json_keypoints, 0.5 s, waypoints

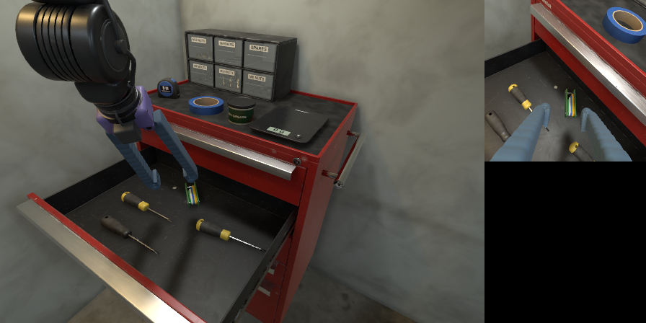R 736 -176 173, 51 -16 -85, -5 -99 16, 69. Camera 173 -222 571, 81 -21 -54, -23 -97 4
{"arm": {"points": [675.4, -157.1, 274.5, 738.1, -132.2, 165.7, 734.0, -220.4, 179.8]}}

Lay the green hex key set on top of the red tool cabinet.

{"arm": {"points": [718.1, -218.0, 216.1, 774.9, -173.7, 110.2, 774.8, -263.1, 110.5]}}
